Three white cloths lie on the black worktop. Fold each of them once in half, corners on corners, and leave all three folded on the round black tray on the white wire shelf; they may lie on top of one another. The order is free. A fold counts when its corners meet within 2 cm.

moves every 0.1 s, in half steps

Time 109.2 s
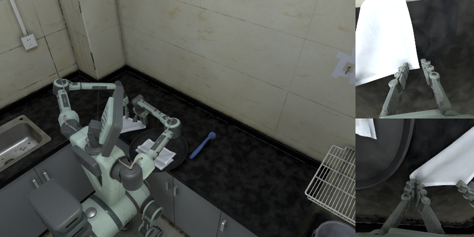C543 R439816589505597526418489557003e488748507 L401821614500600500416500555037e327736579

hold
L497506501500500500482
hold
hold
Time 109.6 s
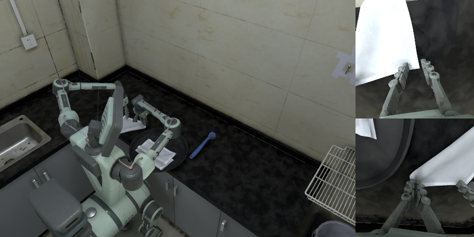C543 R439816589505597526418489557003e488748507 L401821614501600500416501555037e327736579

hold
hold
hold
hold
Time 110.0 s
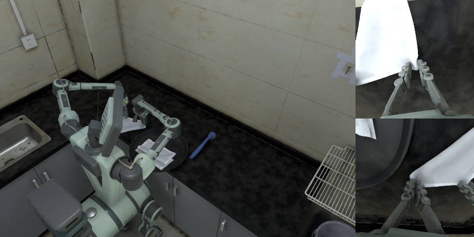C543 R438816589505597526418489557003e488748507 L401821613501600500416501555019e327736579

hold
L496506502501500503490
L496506502501500503490
L497508501499500502490
hold
L494506501502500501495
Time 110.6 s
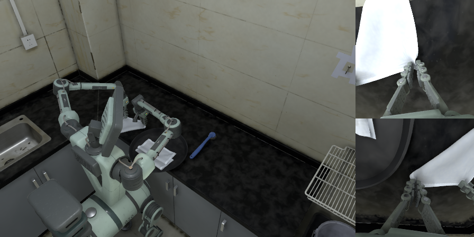C543 R438816589504597526418489557003e488749507 L402821613501600499416501555009e327736579

L493506503502500501495
L494506501501500503495
L494506501501500503495
hold
